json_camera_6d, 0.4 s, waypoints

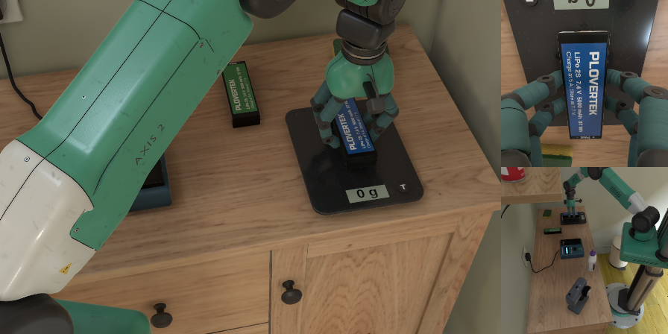R 153 -58 1040, 0 66 75, -98 14 -12, 40, tips 18 -27 146, 18 28 146, -18 28 146, -18 -28 146. Camera 805, -1 -66 -75
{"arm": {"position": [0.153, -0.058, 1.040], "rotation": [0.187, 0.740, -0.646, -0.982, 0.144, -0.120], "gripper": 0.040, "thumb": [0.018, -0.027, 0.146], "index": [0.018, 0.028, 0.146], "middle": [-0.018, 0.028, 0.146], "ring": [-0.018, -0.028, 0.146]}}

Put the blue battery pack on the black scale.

{"arm": {"position": [0.154, -0.058, 1.041], "rotation": [0.186, 0.740, -0.647, -0.982, 0.149, -0.112], "gripper": 0.025, "thumb": [0.018, 0.002, 0.133], "index": [0.018, -0.014, 0.125], "middle": [-0.018, -0.014, 0.126], "ring": [-0.018, 0.014, 0.126]}}
